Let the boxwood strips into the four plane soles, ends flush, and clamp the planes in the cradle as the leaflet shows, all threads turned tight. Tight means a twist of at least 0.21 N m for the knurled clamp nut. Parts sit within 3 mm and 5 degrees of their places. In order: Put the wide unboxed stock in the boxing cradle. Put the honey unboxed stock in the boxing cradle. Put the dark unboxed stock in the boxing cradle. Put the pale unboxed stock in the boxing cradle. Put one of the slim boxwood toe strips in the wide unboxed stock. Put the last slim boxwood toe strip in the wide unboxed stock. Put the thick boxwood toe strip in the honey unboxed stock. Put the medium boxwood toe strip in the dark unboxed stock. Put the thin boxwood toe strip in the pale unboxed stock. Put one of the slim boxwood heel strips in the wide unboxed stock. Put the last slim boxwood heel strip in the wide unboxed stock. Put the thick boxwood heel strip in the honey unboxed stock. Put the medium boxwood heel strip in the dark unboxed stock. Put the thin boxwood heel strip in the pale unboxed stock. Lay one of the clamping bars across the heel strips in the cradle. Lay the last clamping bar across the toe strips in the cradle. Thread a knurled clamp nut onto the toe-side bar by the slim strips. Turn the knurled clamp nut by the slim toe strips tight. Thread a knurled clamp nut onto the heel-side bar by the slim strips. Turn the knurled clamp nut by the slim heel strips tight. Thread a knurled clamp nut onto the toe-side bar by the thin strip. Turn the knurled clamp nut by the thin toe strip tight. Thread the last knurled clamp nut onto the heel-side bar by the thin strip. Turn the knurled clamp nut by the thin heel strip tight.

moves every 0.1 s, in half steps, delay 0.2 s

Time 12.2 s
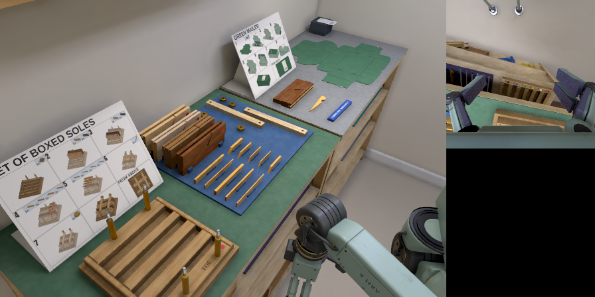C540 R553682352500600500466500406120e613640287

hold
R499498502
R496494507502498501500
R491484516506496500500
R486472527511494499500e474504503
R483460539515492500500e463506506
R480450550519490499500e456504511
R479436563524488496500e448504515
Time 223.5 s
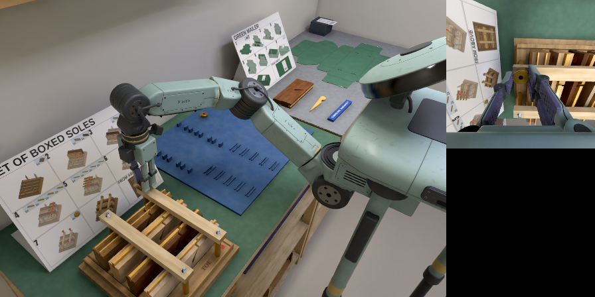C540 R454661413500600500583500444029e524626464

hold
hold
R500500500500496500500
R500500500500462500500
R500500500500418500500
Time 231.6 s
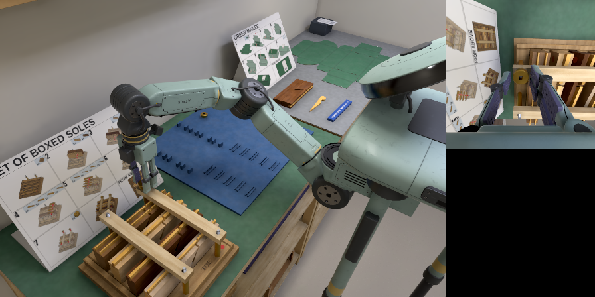C540 R454662413500600500584500445037e524626464

R500502500500386500500
R501500498500386500500
R499500498500384500500
R500500500500386500500
R500502500500384500500
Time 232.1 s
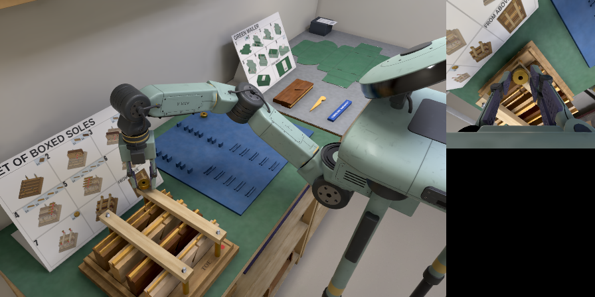C540 R454662413500600500595500531037e522631465

R500500500500386500500
R501500498500384500500e486524498
R501500498500386500500
R500502500500384500500
R500500500500384500500e498500499
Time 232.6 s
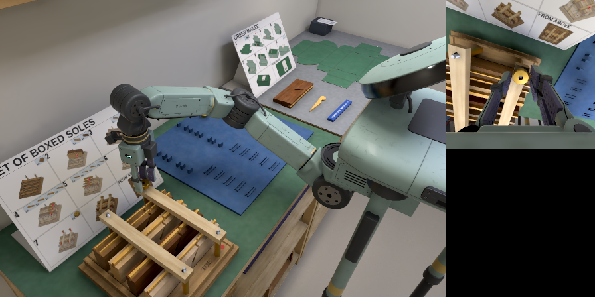C540 R454662412500600500521500598037e519636465

R502500501500388500500
R502500501500386500500
R499500502500386500500e500500500
R500500500500386500500e506488500
R500500500500386500500
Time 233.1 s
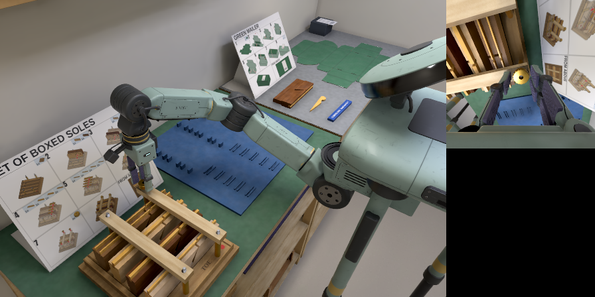C540 R455662413500600500426500567037e517639465

R500500500500388500500
R499500502500386500500e500498500
R500500500500386500500e504490501
R500500500500386500500
R500500500500384500500e498502499
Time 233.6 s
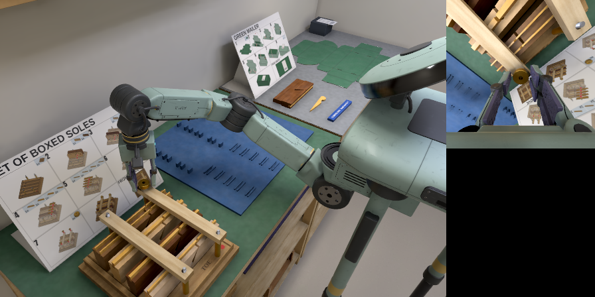C540 R454662413500600500405500470037e518639465

R499502502500384500500e502496501
R500500500500386500500
R500498500500388500500
R498500499500386500500
R498500499500388500500
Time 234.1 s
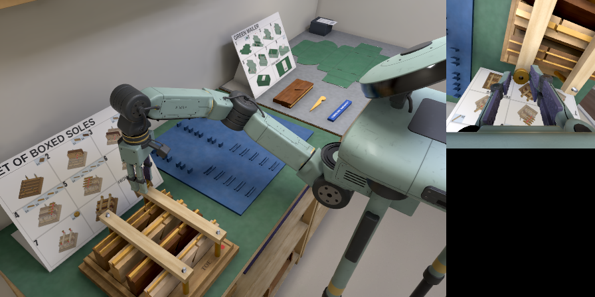C540 R454662413500600500478500402037e518638465

R500500500500422500500
R500500500500466500500
hold
R500500500500500500487
hold
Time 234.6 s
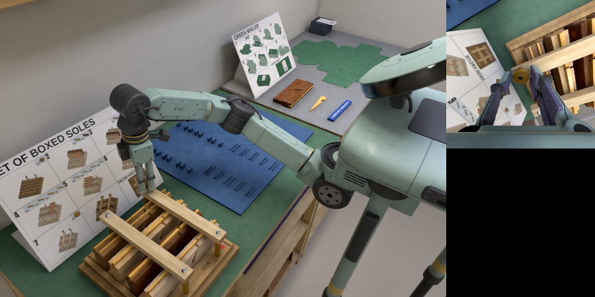C540 R454662413500600500552500415037e516641465

hold
hold
hold
hold
R500500500500504500493
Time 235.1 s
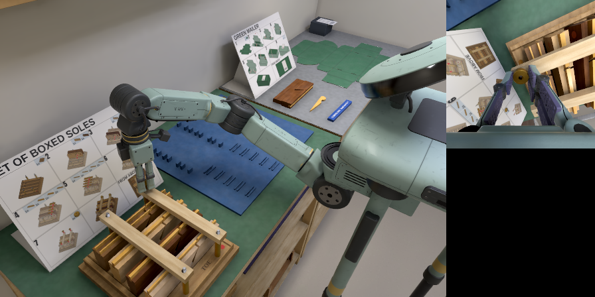C540 R454662413500600500552500415029e516641465

R500500500500538500504
R500502500500582500500
R500502500500606500500
R500502500500614500500
R500502500500614500500
R500502500500614500500
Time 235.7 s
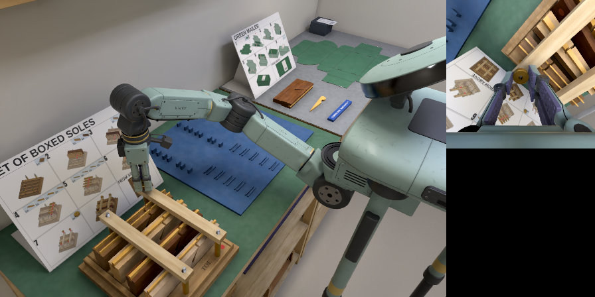C540 R454662413500600500505500400029e517639465

R500502500500614500500
R500502500500614500500
R500502500501614498500
R500502500501614498500
R500502500502614501500
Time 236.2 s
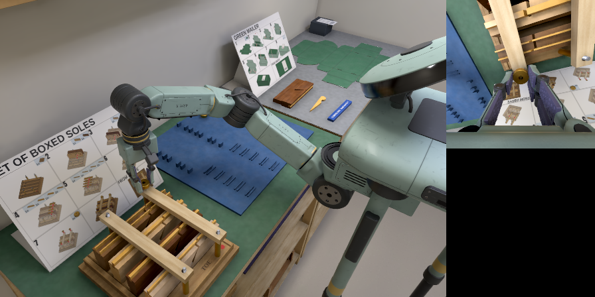C540 R454662413500600500416500445029e520635465

R500502500502614501500e516472496
R500502500500616500500
R500500500500614500500e507490498
R500500500500614500500e501496498
R500500500500614500500e500500500
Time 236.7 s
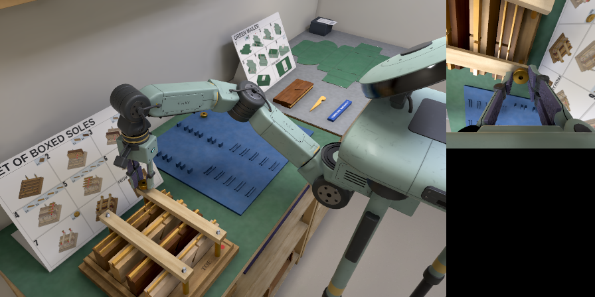C540 R454662413500600500410500544029e523629464

R500500500500614500500e498502501
R500500500500614500500
R500500500500616500500e498502499
R500500500500616500500
R500500500501614498500e496506499
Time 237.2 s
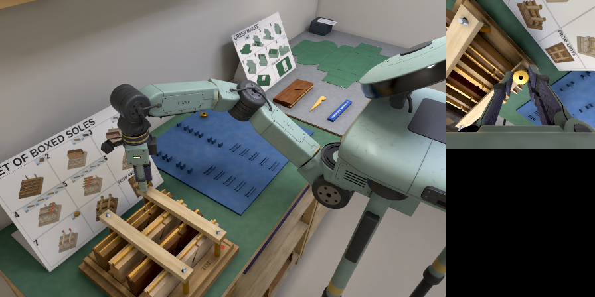C540 R454662413500600500493500600029e523628464

R500500500500616500500e496504501
R500500500500614500500
R500500500502616501500e501498498
R500500500500616500500
R500500500500616500500e501498498
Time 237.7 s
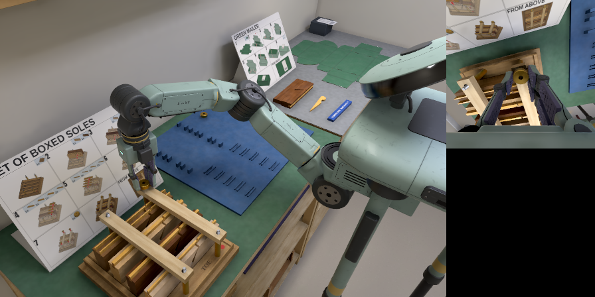C540 R454662413500600500583500556029e523628464

R500500500500614500500e498502499
R500500500500612500500
R500500500500578500500
R500500500500534500500
hold
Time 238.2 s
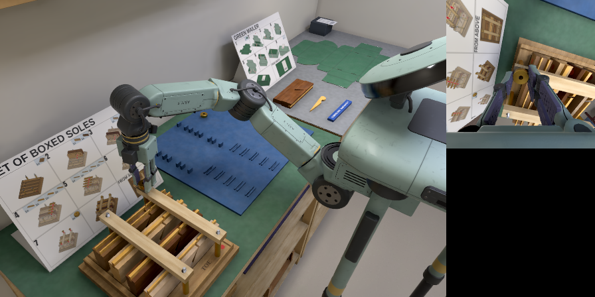C540 R454662413500600500590500457029e524627464

hold
R500500500500500500510
R500500500500500500508
hold
hold
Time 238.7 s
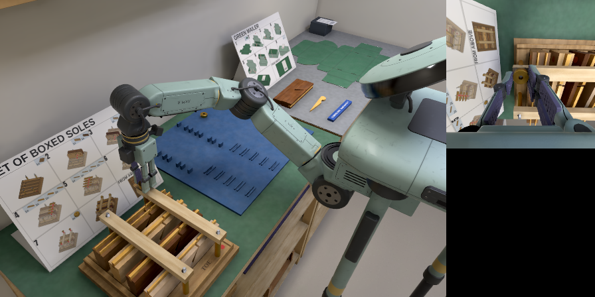C540 R454662413500600500583500444030e524626464

R500500500500496500500
R500500500500464500500
R500500500500424500500
R500500500500402500500
R500502500500396500500
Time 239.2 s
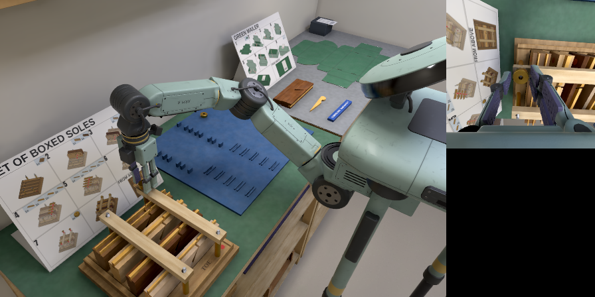C540 R454662413500600500588500453037e524627464

R500500500500392500500
R501500498500394500500
R501500498500394500500e485526500
R501502498501394498500
R500502500501392498500
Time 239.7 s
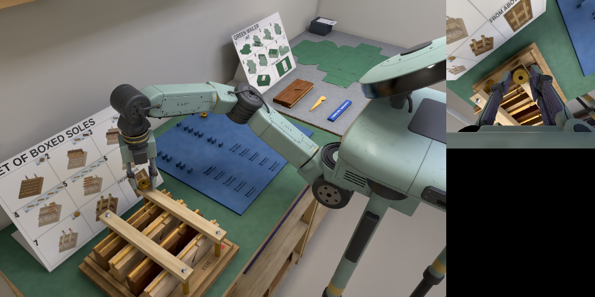C540 R454662413500600500590500543037e521632465

R500500500500394500500
R500498500500394500500
R500500500500392500500
R500500500500392500500
R500500500500394500500e501498502
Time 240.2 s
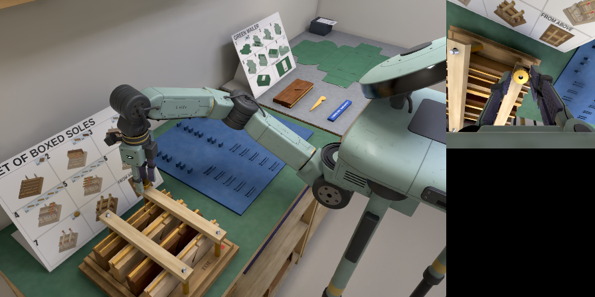C540 R454662413500600500516500599037e518637465

R500500500500392500500
R502500501500394500500
R502502501500394500500e499504502
R500500500501396498500e506492500
R500500500501394498500
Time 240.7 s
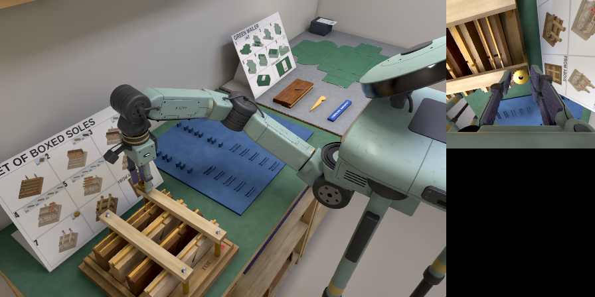C540 R454662413500600500426500568037e517639465

R500500500498394499500
R499500502498394499500e501498502
R499500502500394500500e506490502
R500498500500392500500
R500500500500394500500
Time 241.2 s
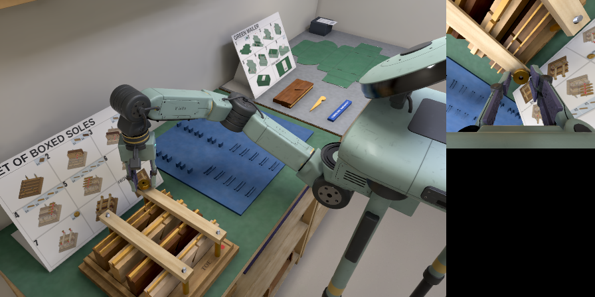C540 R454662413500600500402500479037e518639465

R498500501500392500500e502498501
R500500500500398500500
R500500500500428500500e504494501
R500502500500470500500
hold
